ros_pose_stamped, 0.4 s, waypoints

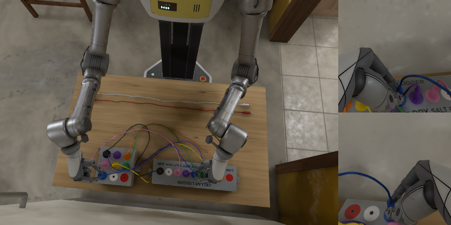R 724 -260 101, 11 57 -82, 98 -17 1, 2, tips 16 37 134, 18 63 136, 7 48 68, -11 46 60. L 680 128 73, 11 -56 -82, -98 -17 -1, 0, tips 17 -40 134, 18 -61 135, 7 -49 68, -11 -47 60. Base. Camera 748 27 1045, -31 -4 -95, -10 99 -1
right_pose: {position: {x: 0.7236, y: -0.2598, z: 0.1015}, orientation: {x: -0.729, y: -0.614, z: -0.234, w: 0.193}}
right_gripper: {position: 0.0019}
right_thumb: {thumb_x: 0.0163, thumb_y: 0.0374, thumb_z: 0.1345}
right_index: {index_x: 0.0175, index_y: 0.0626, index_z: 0.1357}
right_middle: {middle_x: 0.0068, middle_y: 0.0484, middle_z: 0.0679}
right_ring: {ring_x: -0.0107, ring_y: 0.0462, ring_z: 0.0605}
left_pose: {position: {x: 0.6804, y: 0.1278, z: 0.0728}, orientation: {x: 0.731, y: -0.614, z: 0.231, w: 0.188}}
left_gripper: {position: 0.0000}
left_thumb: {thumb_x: 0.0168, thumb_y: -0.0398, thumb_z: 0.1341}
left_index: {index_x: 0.0175, index_y: -0.0607, index_z: 0.1354}
left_middle: {middle_x: 0.0073, middle_y: -0.0489, middle_z: 0.0676}
left_ring: {ring_x: -0.0114, ring_y: -0.0470, ring_z: 0.0605}
base: {forward: 0.0000, left: 0.0000, turn_left: 0.000}

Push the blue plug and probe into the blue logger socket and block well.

right_pose: {position: {x: 0.7242, y: -0.2601, z: 0.0975}, orientation: {x: -0.730, y: -0.613, z: -0.233, w: 0.193}}
right_gripper: {position: 0.0000}
right_thumb: {thumb_x: 0.0195, thumb_y: 0.0671, thumb_z: 0.1222}
right_index: {index_x: 0.0219, index_y: 0.0346, index_z: 0.1228}
right_middle: {middle_x: 0.0072, middle_y: 0.0484, middle_z: 0.0685}
right_ring: {ring_x: -0.0107, ring_y: 0.0469, ring_z: 0.0597}
left_pose: {position: {x: 0.6802, y: 0.1282, z: 0.0680}, orientation: {x: 0.732, y: -0.612, z: 0.231, w: 0.189}}
left_thumb: {thumb_x: 0.0208, thumb_y: -0.0708, thumb_z: 0.1201}
left_index: {index_x: 0.0235, index_y: -0.0307, index_z: 0.1204}
left_middle: {middle_x: 0.0072, middle_y: -0.0488, middle_z: 0.0683}
left_ring: {ring_x: -0.0113, ring_y: -0.0468, ring_z: 0.0611}
